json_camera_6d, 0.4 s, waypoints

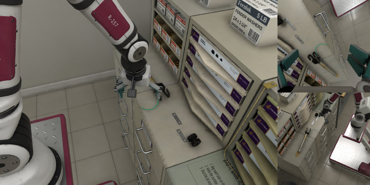R 3 11 745, 9 54 84, -98 -10 17, 120. Camera 710, -1 -70 -71
{"arm": {"position": [0.003, 0.011, 0.745], "rotation": [-0.169, 0.836, -0.522, -0.982, -0.095, 0.165], "gripper": 0.120}}

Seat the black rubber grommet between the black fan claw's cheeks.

{"arm": {"position": [0.069, 0.052, 0.736], "rotation": [0.149, 0.792, -0.593, -0.951, 0.280, 0.134], "gripper": 0.099}}
